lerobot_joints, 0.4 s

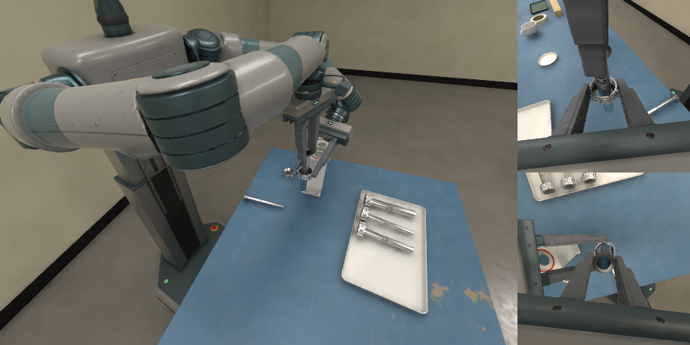R joints 102 -2 -92 97 -84 85 -67, 500 155 289, 9 2 -100, -26 -97 -4, 36. L joints 64 63 -75 112 -53 54 -67, 503 164 220, -10 -83 -55, -99 12 0, 46. Torso joints 814. Base. Camera 681 -342 690, -42 60 -68, 84 54 -4
{"right_j1.pos": 102.0, "right_j2.pos": -2.3, "right_j3.pos": -92.4, "right_j4.pos": 96.5, "right_j5.pos": -83.8, "right_j6.pos": 85.4, "right_j7.pos": -66.5, "right_grip.pos": 28, "left_j1.pos": 64.3, "left_j2.pos": 62.7, "left_j3.pos": -74.9, "left_j4.pos": 112.3, "left_j5.pos": -53.5, "left_j6.pos": 54.0, "left_j7.pos": -67.1, "left_grip.pos": 36, "t1.pos": 814.0, "forward.pos": 0.0, "left.pos": 0.0, "turn_left.pos": 0.0}

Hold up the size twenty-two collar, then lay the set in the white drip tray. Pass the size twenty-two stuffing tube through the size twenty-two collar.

{"right_j1.pos": 98.1, "right_j2.pos": -2.6, "right_j3.pos": -95.9, "right_j4.pos": 97.5, "right_j5.pos": -88.2, "right_j6.pos": 82.5, "right_j7.pos": -65.2, "right_grip.pos": 27, "left_j1.pos": 64.3, "left_j2.pos": 62.8, "left_j3.pos": -74.9, "left_j4.pos": 112.3, "left_j5.pos": -53.4, "left_j6.pos": 54.0, "left_j7.pos": -67.1, "left_grip.pos": 28, "t1.pos": 814.1, "forward.pos": 0.1, "left.pos": -0.1, "turn_left.pos": 0.0}
